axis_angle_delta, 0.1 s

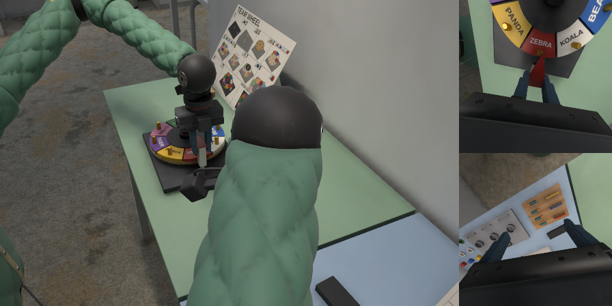R 598 -267 287, 0 0 -100, 11 99 0, 110. L 615 254 105, 0 0 -100, 99 10 0, 25. Base. Camera 474 -559 706, 21 77 -60, 97 -26 -1

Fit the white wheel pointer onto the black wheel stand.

right position: 0.0 0.0 0.0
left position: 0.0 0.0 -0.2; rotation: -0.07 -1.00 0.02 0.3; gripper: 0.1
base: 0.0 0.0 0.0
